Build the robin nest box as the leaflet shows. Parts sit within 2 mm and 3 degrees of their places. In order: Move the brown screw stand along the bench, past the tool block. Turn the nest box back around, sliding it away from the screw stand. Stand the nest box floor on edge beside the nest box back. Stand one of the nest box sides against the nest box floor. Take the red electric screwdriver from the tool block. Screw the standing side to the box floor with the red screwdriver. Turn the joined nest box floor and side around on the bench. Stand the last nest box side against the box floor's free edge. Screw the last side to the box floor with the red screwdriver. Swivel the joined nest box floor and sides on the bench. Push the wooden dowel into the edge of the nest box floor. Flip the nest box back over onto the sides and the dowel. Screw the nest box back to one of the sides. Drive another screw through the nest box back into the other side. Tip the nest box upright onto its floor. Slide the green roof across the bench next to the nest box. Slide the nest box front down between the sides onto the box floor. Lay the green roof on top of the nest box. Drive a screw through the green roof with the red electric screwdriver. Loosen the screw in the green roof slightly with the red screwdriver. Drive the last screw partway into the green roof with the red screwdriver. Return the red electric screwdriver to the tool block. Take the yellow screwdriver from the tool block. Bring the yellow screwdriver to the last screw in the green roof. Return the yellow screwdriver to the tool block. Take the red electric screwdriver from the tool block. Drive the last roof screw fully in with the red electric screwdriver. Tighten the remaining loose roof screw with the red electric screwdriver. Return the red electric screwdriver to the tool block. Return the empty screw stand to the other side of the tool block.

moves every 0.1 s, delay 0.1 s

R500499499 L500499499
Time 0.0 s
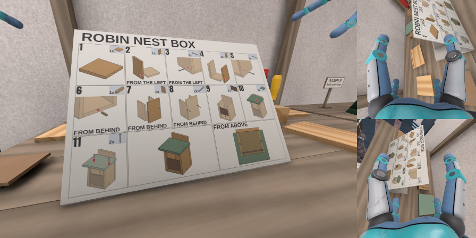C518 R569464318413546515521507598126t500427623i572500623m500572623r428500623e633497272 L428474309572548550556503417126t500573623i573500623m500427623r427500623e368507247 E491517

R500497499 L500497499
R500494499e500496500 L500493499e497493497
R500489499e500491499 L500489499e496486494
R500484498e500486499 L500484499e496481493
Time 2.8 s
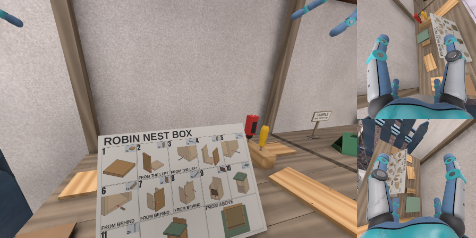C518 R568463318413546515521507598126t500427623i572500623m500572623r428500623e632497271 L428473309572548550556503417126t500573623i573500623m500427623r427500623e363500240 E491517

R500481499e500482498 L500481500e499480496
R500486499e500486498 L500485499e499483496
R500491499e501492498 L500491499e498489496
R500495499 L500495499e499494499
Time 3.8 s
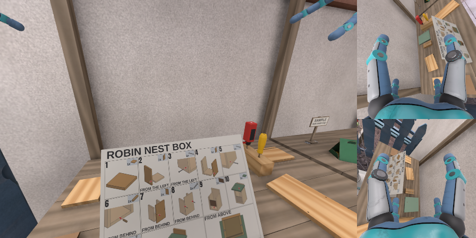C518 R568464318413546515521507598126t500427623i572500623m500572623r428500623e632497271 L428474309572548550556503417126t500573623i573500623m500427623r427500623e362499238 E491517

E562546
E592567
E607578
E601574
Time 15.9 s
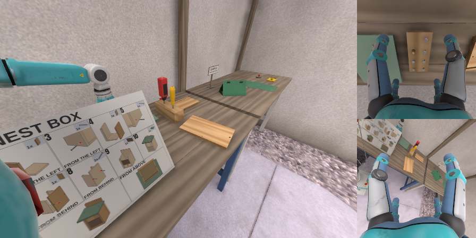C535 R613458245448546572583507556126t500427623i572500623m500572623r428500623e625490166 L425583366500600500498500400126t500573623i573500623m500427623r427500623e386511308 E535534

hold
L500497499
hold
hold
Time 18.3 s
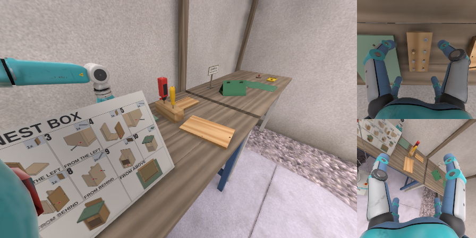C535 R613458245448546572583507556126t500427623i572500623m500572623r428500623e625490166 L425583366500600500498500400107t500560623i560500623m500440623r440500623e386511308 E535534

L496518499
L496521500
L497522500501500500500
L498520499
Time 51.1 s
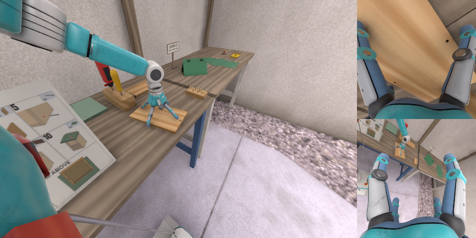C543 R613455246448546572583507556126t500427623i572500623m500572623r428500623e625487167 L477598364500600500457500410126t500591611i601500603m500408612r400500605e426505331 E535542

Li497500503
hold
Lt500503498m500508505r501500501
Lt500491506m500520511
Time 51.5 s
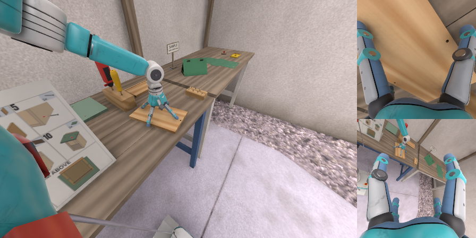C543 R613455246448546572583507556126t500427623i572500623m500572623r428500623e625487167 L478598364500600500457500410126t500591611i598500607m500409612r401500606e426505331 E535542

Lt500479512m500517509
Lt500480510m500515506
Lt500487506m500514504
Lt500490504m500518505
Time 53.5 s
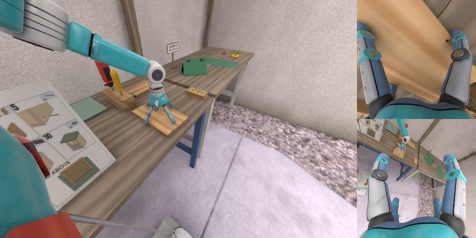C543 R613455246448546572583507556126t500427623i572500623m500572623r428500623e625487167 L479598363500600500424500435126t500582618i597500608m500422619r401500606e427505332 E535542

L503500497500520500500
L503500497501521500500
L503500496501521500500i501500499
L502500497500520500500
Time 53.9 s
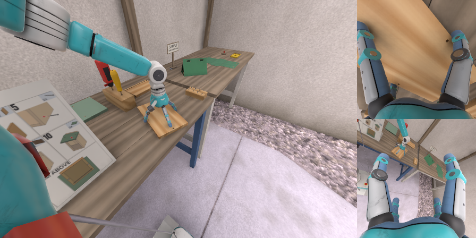C543 R613455246448546572583507556126t500427623i572500623m500572623r428500623e625487167 L481598361500600500409501458126t500582618i597500607m500422619r401500606e428505332 E535542

L502500497500520500500
L502500497500520500500e504497502
L503500497500521500500
L503500498500521500500
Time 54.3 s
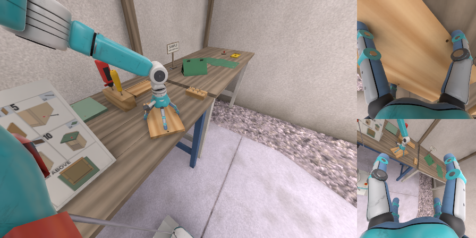C543 R613455246448546572583507556126t500427623i572500623m500572623r428500623e625487167 L482598360500600500401500484126t500582618i597500608m500422619r401500606e429504332 E535542

L502500498501520500500
L502500497501520500500
L502500497500521500500
L503500497500521500500
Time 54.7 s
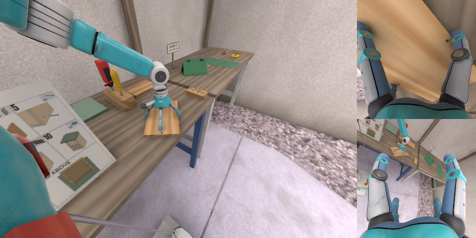C543 R613455246448546572583507556126t500427623i572500623m500572623r428500623e625488167 L483598360500600500401500512126t500582618i597500607m500422619r401500606e430503333 E535542

L503500497500520500500
L503500497500520500500
L503500497500521500500
L503500497500521500500
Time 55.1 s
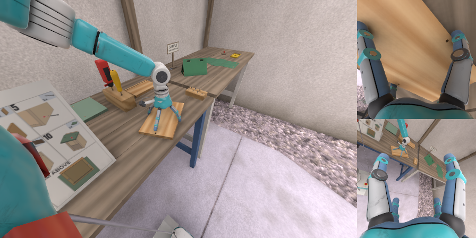C543 R613455246448546572583507556126t500427623i572500623m500572623r428500623e625488167 L484598359500600500406500535126t500582618i597500607m500422619r401500606e430503333 E535542

L503500497500520500500
L502500497500520500500
L501500497500520500500
L500500498500520500500
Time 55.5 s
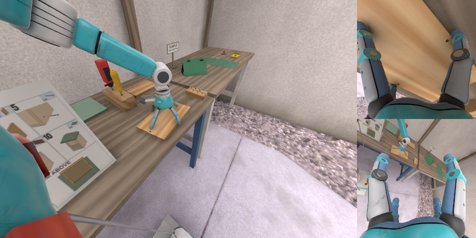C543 R613455246448546572583507556126t500427623i572500623m500572623r428500623e625488167 L486598358500600500422501562126t500582618i597500607m500422619r401500606e431503333 E535542

L499500498500520500500e502496502
L498500497500520500500
L497500495501521500500
L496500494501521500500
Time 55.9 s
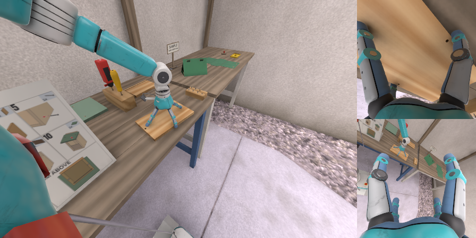C543 R613455246448546572583507556126t500427623i572500623m500572623r428500623e625487167 L485598357500600500442501581126t500582618i597500607m500422619r401500606e431501334 E535542

L495500493500520500500
L493500493500520500500
L493500492500520500500
L492500490500520501500
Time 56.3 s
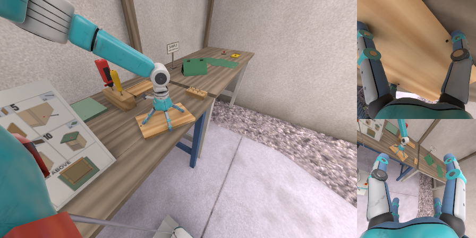C543 R613455246448546572583507556126t500427623i572500623m500572623r428500623e625487167 L484598355501600500467500594126t500582618i597500607m500421619r401500606e429500334 E535542

L492500489500520501500
L491500489500520500500
L491500488500520500500
L490500487500520500500
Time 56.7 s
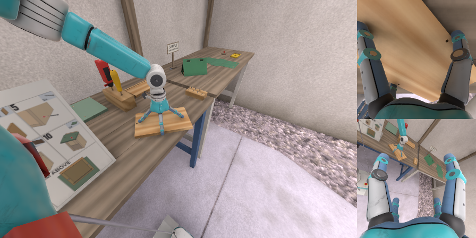C543 R613455246448546572583507556126t500427623i572500623m500572623r428500623e625487167 L481598351500600500494500600126t500582618i597500608m500422619r401500606e426499334 E535542

L490500486500520500500
L489500485500520500500
L489501485500519500500
L489501485500519500500
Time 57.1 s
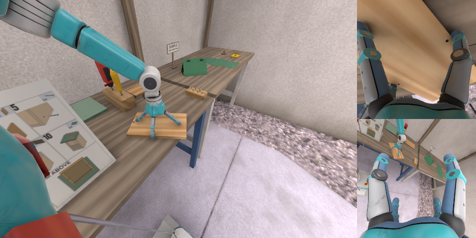C543 R613455246448546572583507556126t500427623i572500623m500572623r428500623e625487167 L477598346500600500519500598126t500582618i597500608m500422619r401500606e423498334 E535542

L488500483500520500500
L486500482500520500500e491494500
L485501480500517500500e491494500
L484501479500514500500
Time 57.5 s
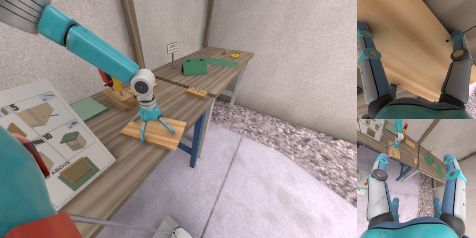C543 R613455246448546572583507556126t500427623i572500623m500572623r428500623e625487167 L472598339500600500548500588126t500582618i597500608m500422619r401500606e418494334 E535542

L484500478500511500500
L485500479500507500500
L488501483500504500500
L491501488
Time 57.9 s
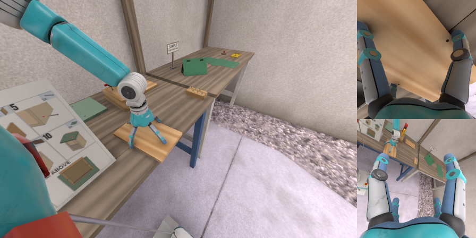C543 R613455246448546572583507556126t500427623i572500623m500572623r428500623e625487167 L467598331500600500559500581126t500582618i597500608m500422619r401500606e414493333 E535542

hold
hold
hold
L498500499500499500500
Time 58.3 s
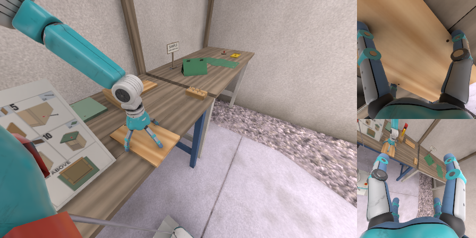C543 R613455246448546572583507556126t500427623i572500623m500572623r428500623e625487167 L464598329500600500560500580126t500582618i597500608m500422619r401500606e412493333 E535542

Lt500507495m500494497
Lt500514490m500487492
Lt500514489m500485491
Lm500489493
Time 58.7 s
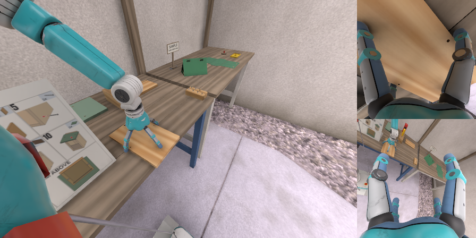C543 R613455246448546572583507556126t500427623i572500623m500572623r428500623e625487167 L464598328500600500560500580126t500592611i597500607m500415615r401500606e412493333 E535542

Lt500502497m500496497r502500501
Lt500499501m500501500r504500503
Lr505500503
L500500500r503500502
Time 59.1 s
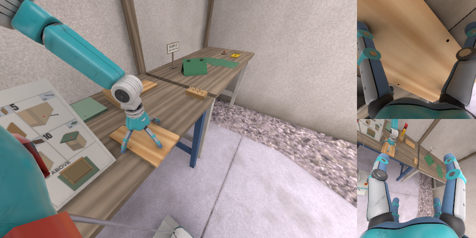C543 R613455246448546572583507556126t500427623i572500623m500572623r428500623e625487167 L464598328500600500560500580126t500596607i598500607m500409611r403500607e412493333 E535542

Lr501500500
Lr496500497
Lr493500495
Lr493500494
hold
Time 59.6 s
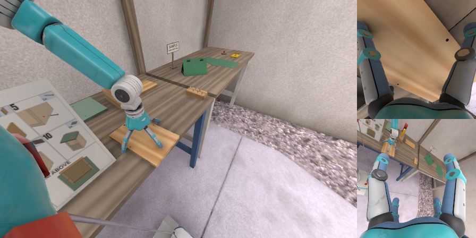C543 R613455246448546572583507556126t500427623i572500623m500572623r428500623e625487167 L464598329500600500559500580126t500595608i598500607m500410612r399500604e412493333 E535542

Lr501500501
L500495500r503500503
L500491500
L500485500m500499500
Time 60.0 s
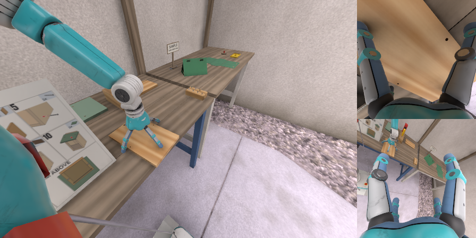C543 R613455246448546572583507556126t500427623i572500623m500572623r428500623e625487167 L464596329500600500559500580126t500595608i597500607m500410612r401500606e412492333 E535542

L499481499t500498502
L499478499t500497503
L499479499t500497503
L500483500t500498502
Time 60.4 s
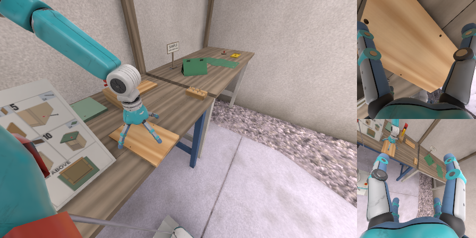C543 R613455246448546572583507556126t500427623i572500623m500572623r428500623e625487167 L464588328500600500559500580126t500593611i597500608m500409611r401500606e409487334 E535542

L500489500
L500494499
hold
hold
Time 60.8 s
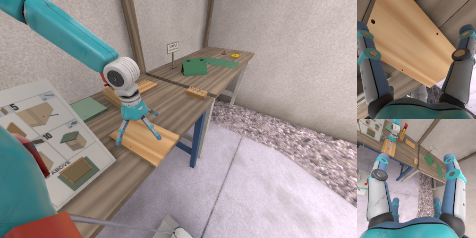C543 R613455246448546572583507556126t500427623i572500623m500572623r428500623e625487167 L464586328500600500559500580126t500592612i597500608m500409611r401500606e409485334 E535542

hold
L500493500
L500487500
L500477500
L500469499
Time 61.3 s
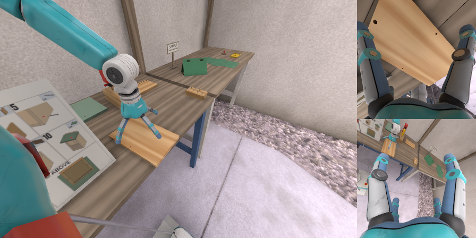C543 R613455246448546572583507556126t500427623i572500623m500572623r428500623e625487167 L464582329500600500559500580126t500592612i597500608m500409611r401500606e407482334 E535542

L499460499
L499453499
L500449499
L500449499
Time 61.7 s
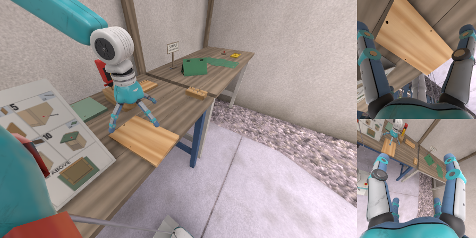C543 R613455246448546572583507556126t500427623i572500623m500572623r428500623e625487167 L464564329500600500560500580126t500592612i597500608m500409611r401500606e402470333 E535542

L500449499
L499449499
L499450499
L500451499
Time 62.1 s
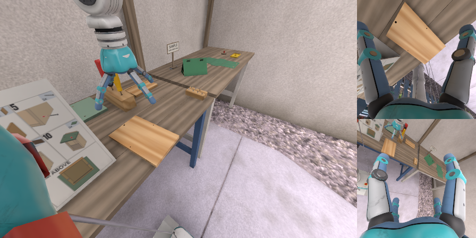C543 R613455246448546572583507556126t500427623i572500623m500572623r428500623e625487167 L464543329500600500560500580126t500592612i597500608m500409611r401500606e397458329 E535542

L500457500
L500464500
L499474500
L499483499
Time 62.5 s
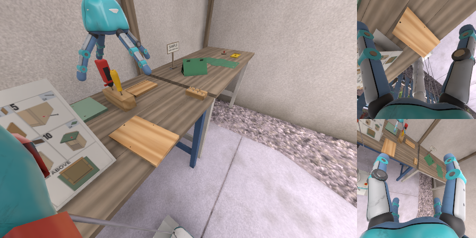C543 R613455246448546572583507556126t500427623i572500623m500572623r428500623e625487167 L464526329500600500560500580126t500592612i597500608m500409611r401500606e394452326 E535542

L500492499
L500497499
hold
hold
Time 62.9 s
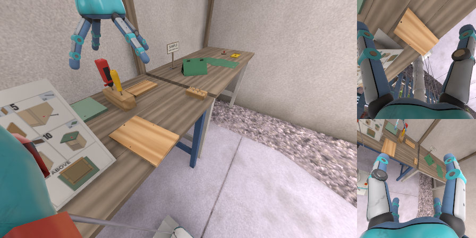C543 R613455246448546572583507556126t500427623i572500623m500572623r428500623e625487167 L464523328500600500560500580126t500592612i597500608m500409611r401500606e394451325 E535542

B499500503
B497500511
B493500523
B490500536
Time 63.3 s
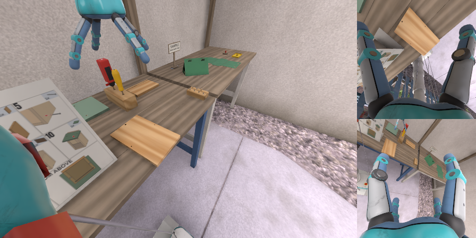C543 R613455246448546572583507556126t500427623i572500623m500572623r428500623e625487167 L464523328500600500560500580126t500592612i597500608m500409611r401500606e394451325 E535542

R497498498 L497498498 B487501547
B484502556
B481503567
R500499501 L499499500 B479503579
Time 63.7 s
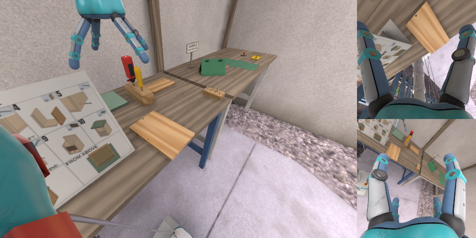C543 R613455246448546572583507556126t500427623i572500623m500572623r428500623e625487167 L464523329500600500559500580126t500592612i597500608m500409611r401500606e394451325 E535542

B477505588
B477506596
R500499500 B477507603
R500499502 L499500500 B477507606
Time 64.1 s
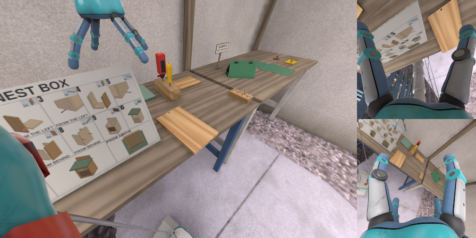C543 R613455246448546572583507556126t500427623i572500623m500572623r428500623e625487165 L464523329500600500559500580126t500592612i597500608m500409611r401500606e397451329 E535542

B478509604
B481511599
B484513592
L501499502 B486513586
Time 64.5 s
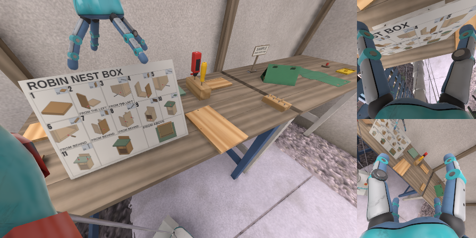C543 R613454246448546572583507556126t500427623i572500623m500572623r428500623e626487168 L463523328500600500560500580126t500592612i597500608m500409611r401500606e394451325 E535542

B489514576
R500499498 B492515562
L501499500 B496517544
R501500500 L502500501 B499517527
